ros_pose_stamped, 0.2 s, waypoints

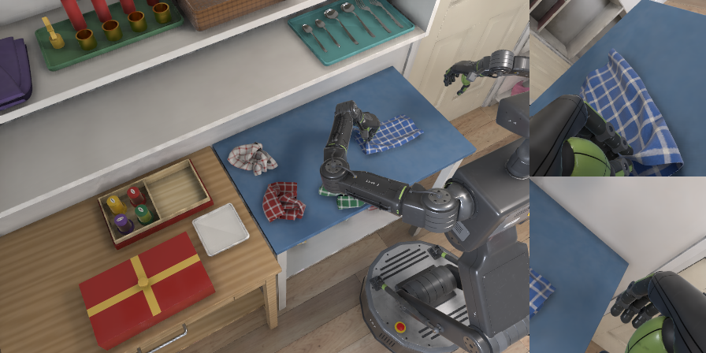R 467 -244 1004, 1 1 -100, 100 10 1, 40, tips 15 19 124, 21 74 125, 4 75 126, -12 75 122, -28 77 109. L 513 72 842, -1 -3 -100, 7 100 -3, 0, tips 15 -37 125, 22 -50 125, 4 -49 125, -12 -47 122, -28 -49 109. Base. Camera -269 856 2206, 50 -21 -84, -45 -89 -4
right_pose: {position: {x: 0.4674, y: -0.2443, z: 1.0042}, orientation: {x: -0.672, y: -0.741, z: -0.004, w: 0.000}}
right_gripper: {position: 0.0404}
right_thumb: {thumb_x: 0.0151, thumb_y: 0.0192, thumb_z: 0.1241}
right_index: {index_x: 0.0207, index_y: 0.0744, index_z: 0.1251}
right_middle: {middle_x: 0.0037, middle_y: 0.0748, middle_z: 0.1256}
right_ring: {ring_x: -0.0124, ring_y: 0.0750, ring_z: 0.1215}
right_little: {little_x: -0.0278, little_y: 0.0768, little_z: 0.1089}
left_pose: {position: {x: 0.5132, y: 0.0721, z: 0.8416}, orientation: {x: -0.035, y: -0.999, z: 0.013, w: 0.002}}
left_gripper: {position: 0.0000}
left_thumb: {thumb_x: 0.0151, thumb_y: -0.0372, thumb_z: 0.1249}
left_index: {index_x: 0.0223, index_y: -0.0496, index_z: 0.1255}
left_middle: {middle_x: 0.0039, middle_y: -0.0490, middle_z: 0.1253}
left_ring: {ring_x: -0.0124, ring_y: -0.0472, ring_z: 0.1221}
left_little: {little_x: -0.0278, little_y: -0.0485, little_z: 0.1092}
base: {forward: 0.0000, left: 0.0000, turn_left: 0.000}

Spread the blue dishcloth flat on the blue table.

right_pose: {position: {x: 0.4674, y: -0.2440, z: 1.0042}, orientation: {x: -0.675, y: -0.738, z: -0.002, w: 0.004}}
right_gripper: {position: 0.0410}
right_thumb: {thumb_x: 0.0152, thumb_y: 0.0192, thumb_z: 0.1240}
right_index: {index_x: 0.0207, index_y: 0.0735, index_z: 0.1259}
right_middle: {middle_x: 0.0037, middle_y: 0.0749, middle_z: 0.1256}
right_ring: {ring_x: -0.0129, ring_y: 0.0753, ring_z: 0.1212}
right_little: {little_x: -0.0278, little_y: 0.0769, little_z: 0.1089}
left_pose: {position: {x: 0.5130, y: 0.0692, z: 0.8203}, orientation: {x: -0.034, y: -0.999, z: 0.028, w: 0.002}}
left_thumb: {thumb_x: 0.0164, thumb_y: -0.0535, thumb_z: 0.1189}
left_index: {index_x: 0.0199, index_y: -0.0409, index_z: 0.1222}
left_middle: {middle_x: 0.0040, middle_y: -0.0457, middle_z: 0.1238}
left_ring: {ring_x: -0.0124, ring_y: -0.0471, ring_z: 0.1221}
left_little: {little_x: -0.0277, little_y: -0.0485, little_z: 0.1092}
base: {forward: 0.0001, left: -0.0002, turn_left: 0.000}
